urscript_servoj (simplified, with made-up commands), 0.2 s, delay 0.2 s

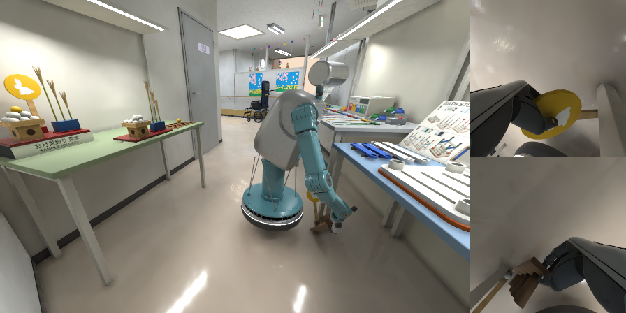R joints 50 29 -79 66 -116 39 -79, 409 -112 261, -28 79 -54, 23 -49 -84, 7, tips 14 37 124, 22 60 125, 3 60 125. L joints 27 17 -8 39 33 -69 79, 286 300 198, -27 -74 -61, 37 -67 65, 3, tips 15 -37 124, 20 -55 125, 4 -55 126. Torso joints 18. Base. Camera 286 -1111 1036, -45 82 -37, 88 47 -1
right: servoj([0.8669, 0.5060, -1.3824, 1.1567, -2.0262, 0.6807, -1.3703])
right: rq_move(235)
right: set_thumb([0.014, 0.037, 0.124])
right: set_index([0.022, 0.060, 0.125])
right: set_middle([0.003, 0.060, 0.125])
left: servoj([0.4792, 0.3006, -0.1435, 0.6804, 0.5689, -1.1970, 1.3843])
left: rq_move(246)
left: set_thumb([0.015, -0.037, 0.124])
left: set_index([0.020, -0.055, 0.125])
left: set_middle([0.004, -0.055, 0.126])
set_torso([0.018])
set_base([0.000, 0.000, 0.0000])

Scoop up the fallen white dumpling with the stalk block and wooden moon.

right: servoj([0.8622, 0.5040, -1.3834, 1.1664, -2.0347, 0.6873, -1.3466])
right: rq_move(255)
right: set_thumb([0.016, 0.066, 0.111])
right: set_index([0.020, 0.044, 0.118])
right: set_middle([0.004, 0.047, 0.119])
left: servoj([0.5292, 0.2829, -0.1341, 0.5791, 0.5815, -1.1847, 1.3770])
left: rq_move(255)
left: set_thumb([0.015, -0.060, 0.115])
left: set_index([0.020, -0.039, 0.118])
left: set_middle([0.005, -0.048, 0.121])
